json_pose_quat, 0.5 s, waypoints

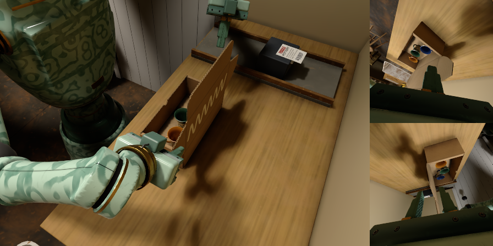R 596 -183 215, -5 74 -68, -100 -4 4, 37. L 524 199 203, 16 -57 -80, 87 47 -16, 0. Base. Camera 766 -397 669, -31 50 -81, 85 52 0
{"right": {"position": [0.596, -0.183, 0.215], "rotation": [0.267, -0.655, 0.639, 0.302], "gripper": 0.037}, "left": {"position": [0.524, 0.199, 0.203], "rotation": [0.222, 0.466, 0.828, -0.220], "gripper": 0.000}, "base": [0.000, 0.000, 0.000]}

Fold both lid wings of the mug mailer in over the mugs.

{"right": {"position": [0.594, -0.135, 0.195]}, "left": {"position": [0.573, 0.206, 0.217], "rotation": [0.273, 0.609, 0.687, -0.287]}}
